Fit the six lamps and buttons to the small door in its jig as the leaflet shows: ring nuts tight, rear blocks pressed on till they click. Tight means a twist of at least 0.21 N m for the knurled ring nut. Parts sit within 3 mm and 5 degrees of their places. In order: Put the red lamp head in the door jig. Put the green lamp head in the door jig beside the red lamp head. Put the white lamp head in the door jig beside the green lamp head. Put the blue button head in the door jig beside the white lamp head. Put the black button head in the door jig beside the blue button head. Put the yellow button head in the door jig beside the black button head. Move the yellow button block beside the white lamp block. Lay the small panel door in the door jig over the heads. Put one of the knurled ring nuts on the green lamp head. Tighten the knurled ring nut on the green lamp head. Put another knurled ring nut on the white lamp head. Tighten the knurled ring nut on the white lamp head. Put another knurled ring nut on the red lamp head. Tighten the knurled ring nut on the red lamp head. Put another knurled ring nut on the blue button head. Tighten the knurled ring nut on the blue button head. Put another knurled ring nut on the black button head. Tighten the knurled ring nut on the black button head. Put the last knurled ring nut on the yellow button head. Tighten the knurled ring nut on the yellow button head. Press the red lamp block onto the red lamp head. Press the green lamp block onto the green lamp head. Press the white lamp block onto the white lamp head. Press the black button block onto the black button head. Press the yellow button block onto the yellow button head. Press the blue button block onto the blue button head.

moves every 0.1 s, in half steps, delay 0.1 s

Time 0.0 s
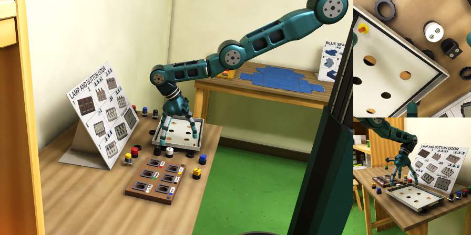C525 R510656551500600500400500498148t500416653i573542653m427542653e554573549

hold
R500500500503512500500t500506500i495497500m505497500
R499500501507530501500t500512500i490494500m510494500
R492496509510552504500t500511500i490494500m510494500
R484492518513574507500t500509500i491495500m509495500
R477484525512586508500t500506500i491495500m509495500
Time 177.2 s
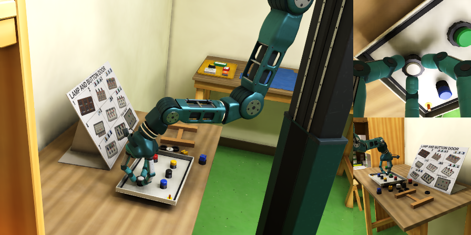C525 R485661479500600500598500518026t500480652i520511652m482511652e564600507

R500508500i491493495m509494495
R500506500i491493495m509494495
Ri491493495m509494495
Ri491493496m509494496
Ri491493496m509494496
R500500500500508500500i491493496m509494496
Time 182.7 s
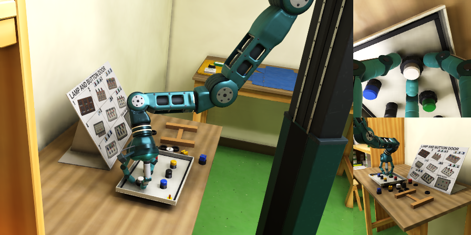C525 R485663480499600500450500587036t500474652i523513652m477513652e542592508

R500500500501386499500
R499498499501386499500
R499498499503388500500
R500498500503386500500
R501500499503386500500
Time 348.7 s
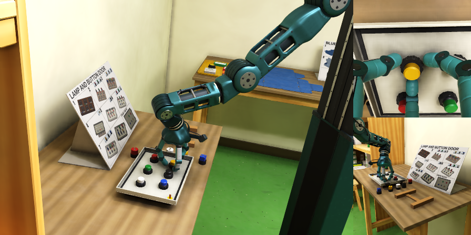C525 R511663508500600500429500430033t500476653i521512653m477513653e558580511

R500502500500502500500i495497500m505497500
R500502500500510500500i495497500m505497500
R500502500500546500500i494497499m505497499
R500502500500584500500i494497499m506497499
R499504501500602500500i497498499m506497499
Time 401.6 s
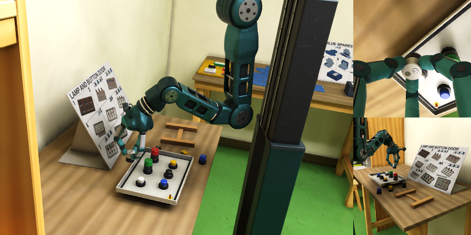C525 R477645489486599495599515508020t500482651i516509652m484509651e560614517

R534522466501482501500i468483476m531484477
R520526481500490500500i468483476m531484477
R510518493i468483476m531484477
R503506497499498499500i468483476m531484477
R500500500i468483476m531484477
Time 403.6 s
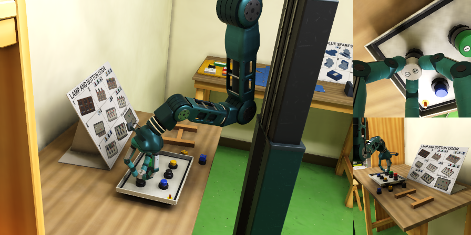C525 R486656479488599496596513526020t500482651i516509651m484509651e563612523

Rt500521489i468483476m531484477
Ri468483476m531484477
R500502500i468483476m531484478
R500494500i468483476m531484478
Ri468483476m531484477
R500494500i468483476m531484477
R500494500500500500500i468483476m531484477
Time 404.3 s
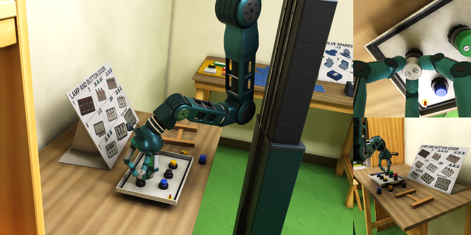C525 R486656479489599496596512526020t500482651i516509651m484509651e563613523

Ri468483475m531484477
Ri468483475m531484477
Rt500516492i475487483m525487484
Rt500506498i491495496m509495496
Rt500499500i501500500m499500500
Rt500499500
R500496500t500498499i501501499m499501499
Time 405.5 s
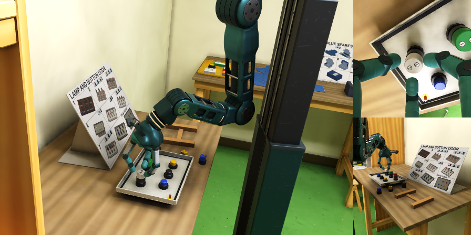C525 R485651479488599496596512526038t500473651i524514652m476514652e562613522

R490460526498524496500
R478462553497550494500
R469468581495574493500
R473482597494588492500
R483496604495594493500
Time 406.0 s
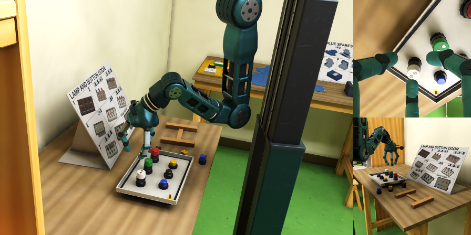C525 R480641493491600496598508483044t500469652i526515653m474515652e558614517

R496508605497594492500
R510516604500594492500
R523522602500596492500
R534526599501596493500
R546534592501592493500
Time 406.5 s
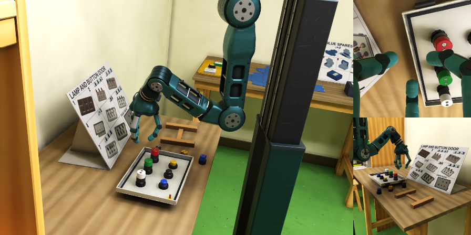C525 R482645521496600497548500412044t500469652i526515653m474515652e553615512

R553542581501588493500
R549548565503574494500
R543548548504558496500
R530544530504538496500
R518536516503520497500
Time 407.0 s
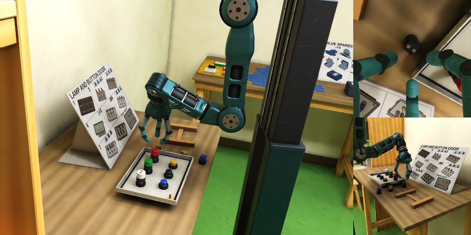C525 R495656539499600499482499402044t500469652i526515653m474515652e555614510

R507520507501508499500
hold
hold
R501514501
R503530503500502500500
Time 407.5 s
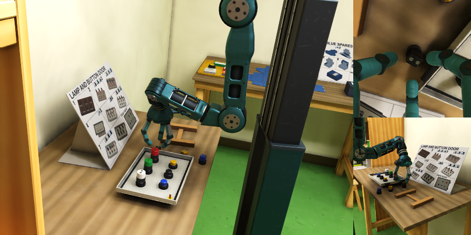C525 R496660540500600500476500403044t500469652i526515653m474515652e555614510

R503536503
R501536501
R500532500
R501526499
R501514499
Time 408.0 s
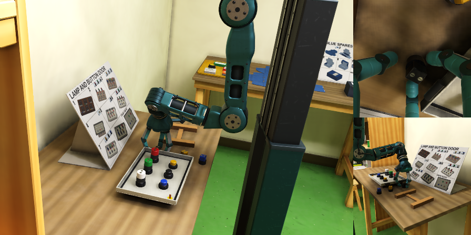C525 R497669541500600500475500403044t500469652i526515653m474515652e556614509

hold
hold
Rt500505500i495497500m505497500
Rt500510500i490494500m510494500
Rt500511500i489494500m510494500
R499502501t500511500i489494500m511494500
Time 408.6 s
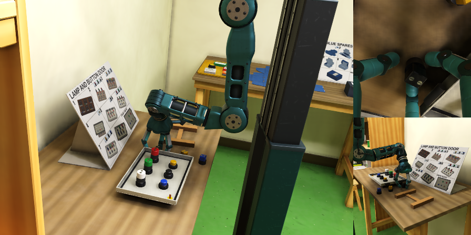C525 R497670541500600500476500403036t500474652i523513653m477513653e557614509

Rt500503499i497498498m503498498
Rt500506496i486492492m514492492
R499502501t500515490i474485482m526485482
R500496500t500522487i467481476m533481476
R500492500
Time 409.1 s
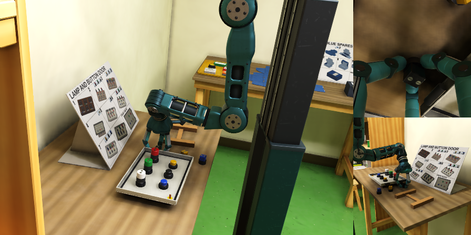C525 R497670541500600500475500403023t500483650i518511652m482510652e557614509

R500486500t500519489
R500476500
R500468500
R500464500i468482477
R500466500
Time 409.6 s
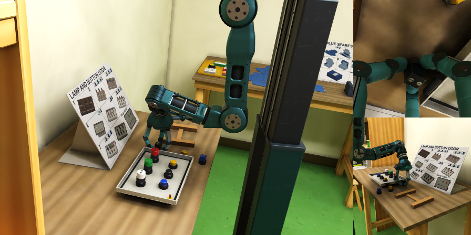C525 R497665541500600500475500403022t500484650i518510652m482510652e556614509

R500480500
hold
hold
R493476496500496500500
R480452490500490500500
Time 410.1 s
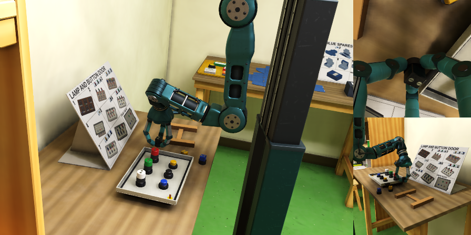C525 R497660541500600500475500403022t500484650i518510652m482510652e556614510

R452448472500478500500
R424458452500466500500
R410472436500462500500
R408486429499460499500
R412492422499462499500
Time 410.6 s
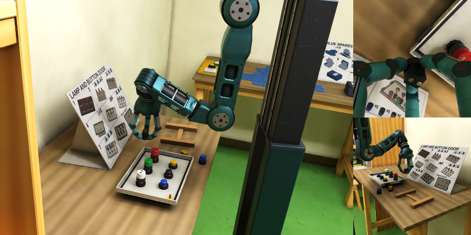C525 R482649531500600501499501400022t500484650i518510652m482510652e543615512

R417492413500464500500
R425492407499464501500
R432492402499464501500
R439492398499468501500
R445492392497468500500i468483477m533482476
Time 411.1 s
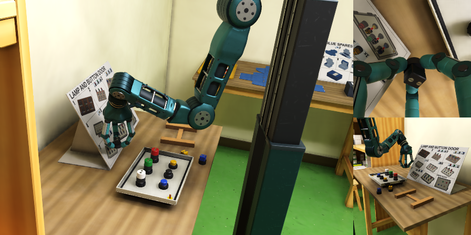C525 R460647507501600501533501406022t500484650i518510652m482510652e525612506

R456492391497470500500i468483477m533482476
R464492391499472501500i468483477m533482476
R475492403499476501500t500518490i468483477m533482476
R484494417497480500500i468483477m533482476
R489496435497484500500i468483477m533482476
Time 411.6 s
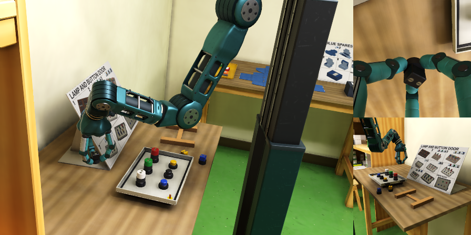C525 R449645478501600501557501418022t500484650i518510652m482510652e514606494

R492496455499488501500i468483477m533482476
R496498478i468483477m533482476
Ri468483477m533482476
R500500500i468483477m533482476
Ri467483477m533482476
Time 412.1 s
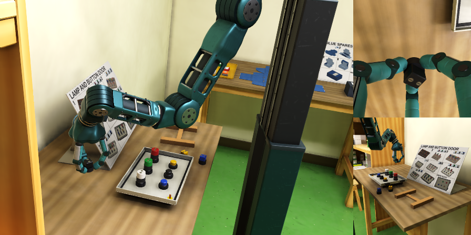C525 R447644467500600501564500423022t500484650i518510652m482510652e511604489

Ri467484477m533482476 B499500499
Ri467484477m533482476 B494500496
Ri467484477m533482475 B485500491
Ri467484477m533483475 B474500485
Ri467484477m533483475 B464501478
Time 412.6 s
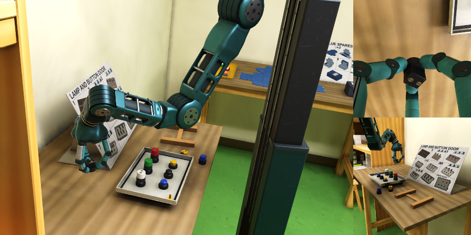C525 R450645469501600500563500422022t500484650i518510652m482510652e514604489

R509494502i467484477m533483476 B454501472
Ri467484477m533483476 B446502469
Ri467484477m533483476 B440502466
Ri467484477m533483476 B437502464
Ri467484477m533483476 B435502464
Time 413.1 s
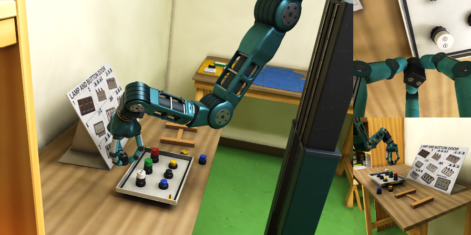C525 R474644481500600500554500416022t500484650i518510652m482510652e538604493

Ri467484477m533483476 B433502462
Ri467484477m533483476 B435502463
R500500500i467484477m533483476 B438502465
Ri467484477m533483476 B444502468
Ri467484477m533483476 B451502472
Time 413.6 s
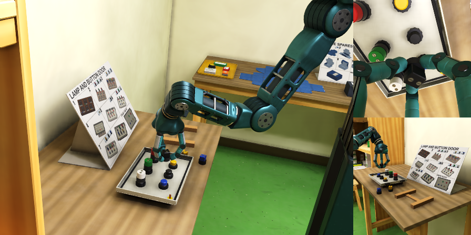C525 R506644490500600500542500409022t500484650i518510652m482510652e571604494

Ri467484477m533483476 B458501477
Ri467484477m533483476 B468501484
R496502499i467484477m533483476 B479501489
Ri467484477m533483476 B490500494
Ri467484477m533483476
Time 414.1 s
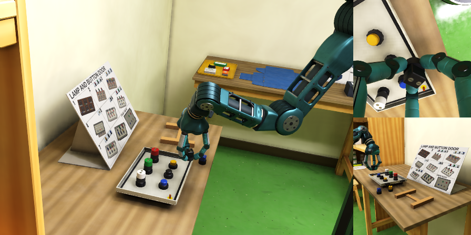C525 R523644493500600500535500406022t500484650i518510652m482510652e590604492

Ri467484477m533483476
Ri467484477m533483476
Ri467484477m533483476
Ri467484477m533483476
Ri467485477m534483476
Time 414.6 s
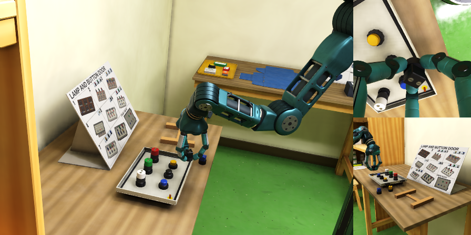C525 R522644493500600500535500406022t500484650i518510652m482510652e590604492

Ri467485477m534483476
Ri467485476m534483475
Ri467485476m534483475
Ri467485477m534483475
R493502502500510500500i467485477m533483475
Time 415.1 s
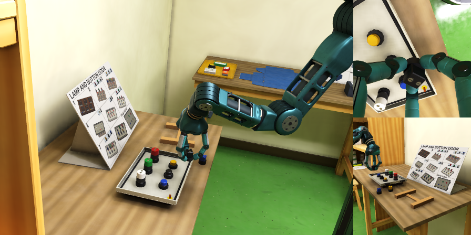C525 R522644493500600500535500406022t500484650i518510651m482510652e590604492

R482504502500526500500i467485477m533483475
R462510503500542500500i467485477m533483475
R445516506500554500500i467485477m534483475
R445520506500556500500i467485477m534483475
R455524505500548500500i467485477m534483475
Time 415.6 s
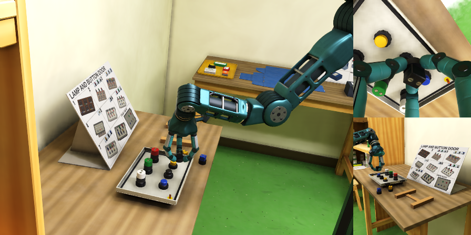C525 R513647494500600500501500400022t500484650i518510651m482510652e580597490

R473526503500532500500i467485477m534483475
R490526502500514503500i467485477m534483475
R499520501500504503500i467485477m534483475
Ri467485477m534483475
Ri467485477m534483475
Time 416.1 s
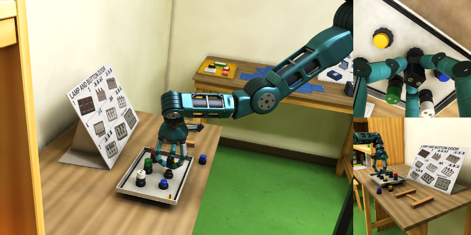C525 R508653495500600500481500402022t500484650i518510651m482510652e569587490

Ri467485477m534483475
Rt500517491i467485477m534483475
R500504497496498502500i466485477m534483475
R500512494493496505500i467485477m534483475
R498516496493496505500i467485477m534483475
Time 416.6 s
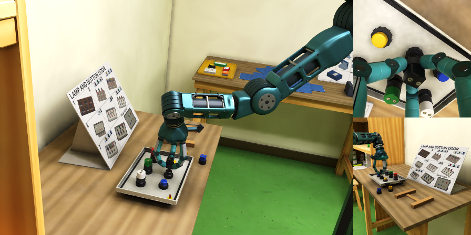C525 R508654494499600498482498402022t500483650i518510651m482510652e570588490

R499516499i467485477m534483475
R500516500i467485477m534483475
R500514500i467485477m534483475
R500512500i467485477m534483475
R500510500i467485477m534483475
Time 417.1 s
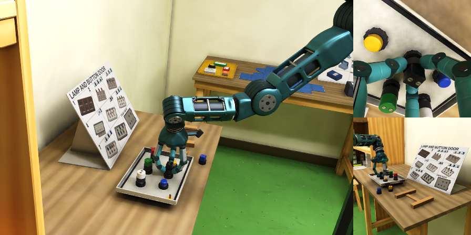C525 R508658494497600496483495401022t500483650i518510651m482510652e570589491

R500510500i467485477m534483475
R500512500i466485477m534483475
R500512500i466485477m534483475
Ri466486477m534484475
Ri466486477m534484475
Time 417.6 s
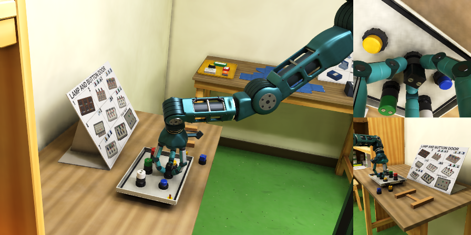C525 R507659494497600496483495401022t500484650i518510651m482510651e570588491

Ri466486477m534484475
Ri466485478m533484476
R500504500i466485478m533484476
R500496500i466486478m534484476
R500494500i466485477m534484476
Ri466485477m534484476
Ri466485477m534484475
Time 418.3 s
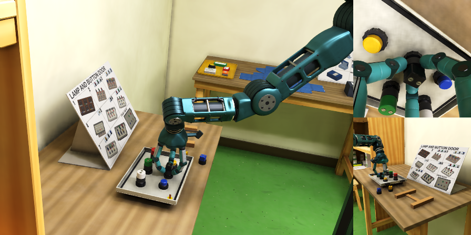C525 R508659494498600496483496401022t500483650i518510652m482510652e570589491

Ri466485477m534484475
Rt500516492i470486480m531485479
R500496500t500507497i485494493m515493492
Rt500499500i500500501m500500501
Ri501500500m499500500
R500496500t500499500i501501500m499501500
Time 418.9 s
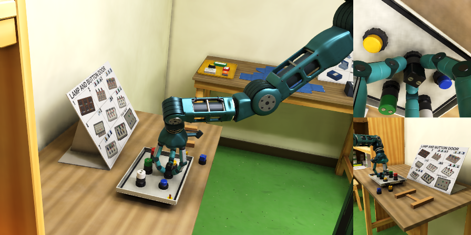C525 R508659494497600496483496401024t500482651i519511652m481511652e570589491

R500492500t500498500i501501499m499501499
R500488500t500497500i502501499m498501499
R501480501t500488501i509505500m492505500
R501472501i508505500
R503464506t500491501
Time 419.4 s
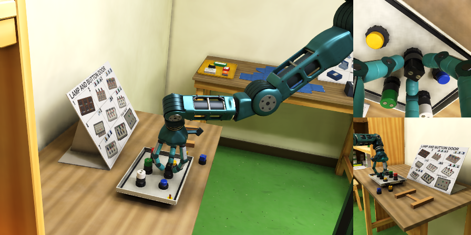C525 R507656494497600496483495401033t500477651i523513652m478513652e571589491

R506456514501500499500t500496501
R515454543501502499500
R524460574501504499500
R532480595503506497500t500499500
R534500605503508497500
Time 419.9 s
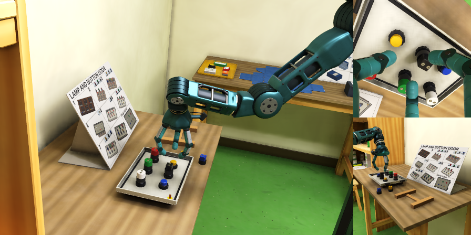C525 R511645503498600497482496402049t500467653i529517652m472516652e574593495

R534520605503508497500
R531534599504508498500
R527546582504508498500
R521552560
R514550538501502499500
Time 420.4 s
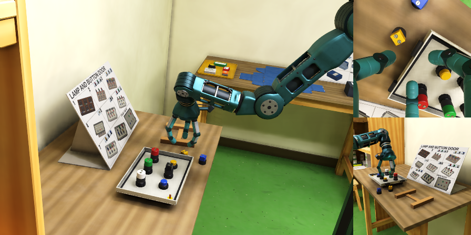C525 R519650530499600499475499403050t500467652i529517652m472516652e581598507

R506542520503502500500
R500526508
R500510503
hold
hold
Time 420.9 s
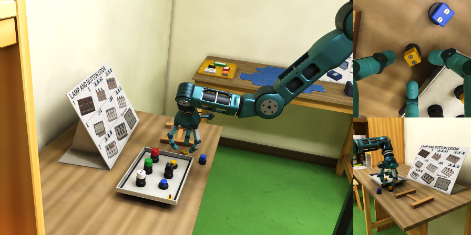C525 R521660536500600500473500404050t500467652i529517652m472516652e582599509

R501514499t500504500i497498500m503498500
R504528498499502499500t500505500i496498500m504498500
R503534500t500505500m504498500
R500534500t500505500i496498500m504498500
R499532499t500505500i496498500m504498500
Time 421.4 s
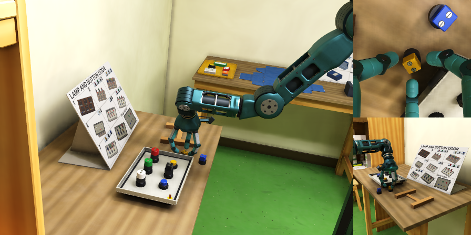C525 R522665535501600500473500404042t500471652i526515652m475515652e581599509

R500526500t500505500i496498500m504498500
R501514499t500505500i496498500m504498500
Rt500505500i496498500m504498500
R500500500t500505500i496498500m504498500
R500498500t500505500i496498500m504498500
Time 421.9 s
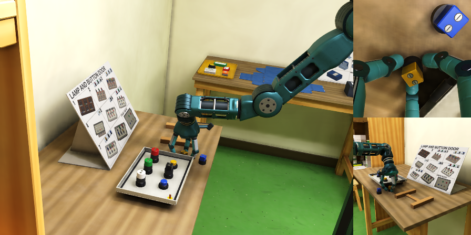C525 R522670535500600500473500404029t500479652i521512652m480511652e580598509

R500492500t500501499i499499499m502499499
R500484500t500511495i486492493m514492493
R501476501t500520489i475485484m526485483
R501468501t500527484i468481477m533481476
R500464500
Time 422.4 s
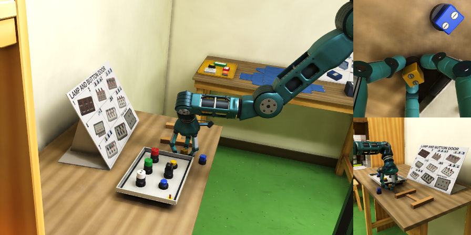C525 R522667535500600500473500404023t500482652i518511652m483510652e581599509

R500464500t500525485m531482477
R500478500
hold
hold
R499478499500498500500
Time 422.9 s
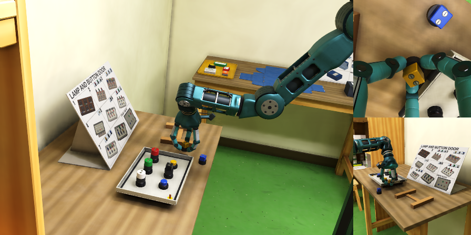C525 R522660535500600500473500404022t500483651i518510651m483510652e582599509

R497456492500494500500
R486450465500478500500
R476456437500460500500
R468472416500450500500
R465490411500446500500
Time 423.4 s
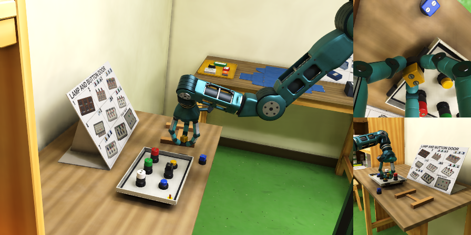C525 R519650528500600500489500401022t500483651i518510651m483510652e582599505

R467500418500450500500
R473506435500460500500
R483518460499474501500
R494526480499488501500
R500520494
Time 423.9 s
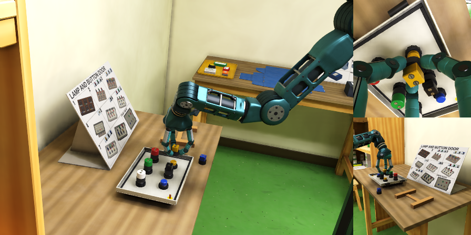C525 R511651509500600500529500404022t500483651i518510651m483510652e582599497

hold
R500500500499500501500
hold
hold
R499506504
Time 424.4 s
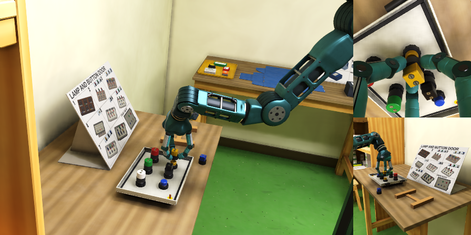C525 R511653508500600500530500405022t500483651i518510651m483510652e582599497

R497512506501502501500
R499514504
R500516500
R500516500
R500514500
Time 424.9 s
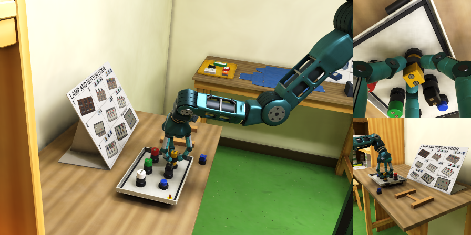C525 R511656509499600500530501404022t500483651i518510651m483510652e582599497

R500512500
R500512500
R499510501
R499512501
hold
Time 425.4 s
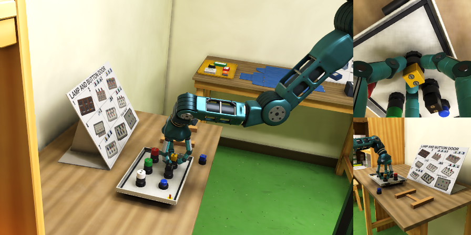C525 R511659509499600500530501405022t500483651i518510651m483510651e582599497

hold
R499502501
R499494501
R499494501t500524486m532483477
Rm532483477
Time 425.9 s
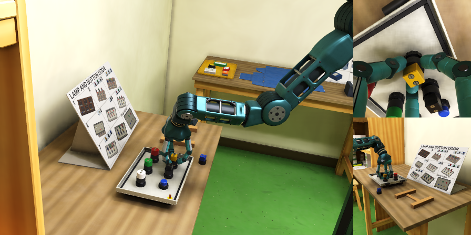C525 R511659509500600500530500405022t500483651i518510651m483510652e582599497

Rm532483477
Rm532483477
Rt500518490i475486484m525487484
Rt500506497i491495496m509495496
Rt500499500i500500501m499500500
Rt500499500i501500500
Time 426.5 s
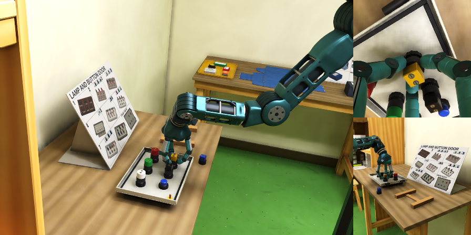C525 R511659509500600500530500405023t500482651i519511652m482510652e582599497

R499494501t500499500i501501500m499501500
R500490500t500498500i501501499m499501500
R500486500t500494500i504502499m496503500
R503478500t500488500i509505499m491505500
R503470500t500489501i508505500
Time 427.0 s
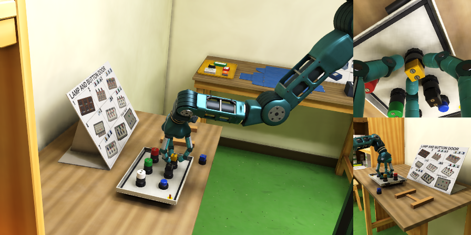C525 R510656509499600500530501404033t500477652i523513652m479512652e582599497

R504458504499502501500i505503501
R511452515497508503500
R533476547493524507500t500498500
R557506577491542510500t500499500
R574526585492558506500
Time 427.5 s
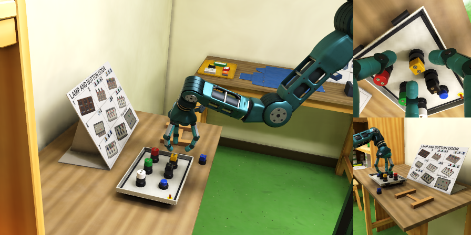C525 R515648516495600497517498402050t500467653i529517653m472516652e585601500

R582536573494566497500
R580536549501562490500
R572534528504554487500
R551532512505540488500
R530530506502524491500
